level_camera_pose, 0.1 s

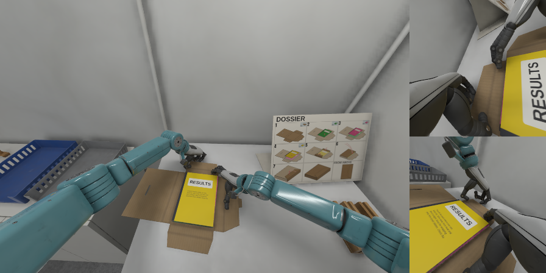R 57 571 335, -42 91 -7, -26 -4 97, 96, tips 15 -36 106, 21 130 107, 5 131 108. L -49 566 465, -7 100 -5, -77 -8 -63, 30, tips 16 -16 107, 16 -79 108, 6 -43 74. Base. Camera 1421, 0 64 77, 100 0 0
R514643334458591493474496597096t500500500i500500500m500500500 L488642366493600495423492437030t500500500i500500500m500500500 B500500500

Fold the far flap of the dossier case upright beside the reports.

R514644333459591492474496597096t500500501i500500501m499500501 L487639365494600495423492437029i500502500m500500501
